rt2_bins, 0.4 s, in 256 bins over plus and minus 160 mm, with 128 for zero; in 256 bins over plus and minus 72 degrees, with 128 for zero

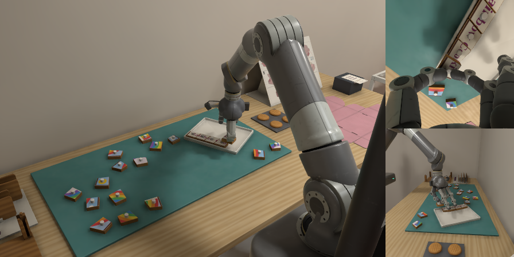R 649 -220 81, 6 -4 -100, 79 -61 8, 5, tips 0 -17 158, 30 104 172, 0 11 160, -30 107 171. Base. Camera -216 596 806, 70 -51 -51, -59 -81 0

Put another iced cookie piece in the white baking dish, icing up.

0 125 118 120 128 128 133 255 128 128 128 128 125 129 128 128 128 128 128 128 128 128 128
